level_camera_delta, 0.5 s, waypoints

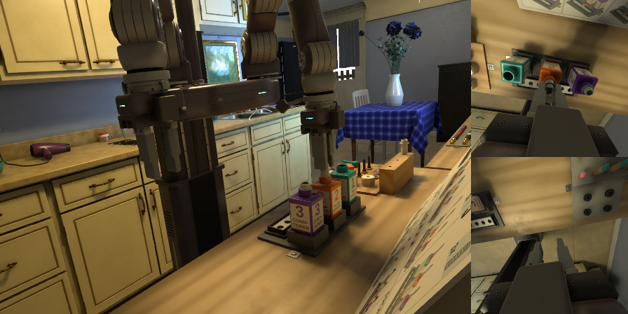R -134 118 485, 0 100 1, -68 1 -74, 30. L 178 191 662, 1 100 0, -67 1 -74, 18. Base. Camera 347, -3 23 97, 99 11 0

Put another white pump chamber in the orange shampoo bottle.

R500500500 L500513500499500501495 B500500500
